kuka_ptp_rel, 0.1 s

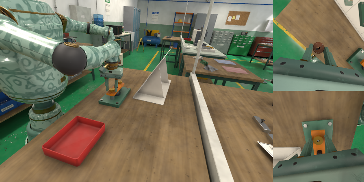R joints 82 23 -90 101 -137 106 143, 433 -61 83, -1 -1 -100, -99 15 1, 39. L joints 74 73 -74 127 93 -99 -81, 438 337 143, 33 8 -94, 25 -97 0, 35. Torso joints 354. Base. Camera 523 -742 425, 6 89 -46, 100 -4 6

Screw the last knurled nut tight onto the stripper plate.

R: PTP_REL {A1 1.36, A2 0.05, A3 -1.64, A4 0.24, A5 1.91, A6 -1.98, A7 -10.43}
R: GRIP(42.1)
L: GRIP(25.3)
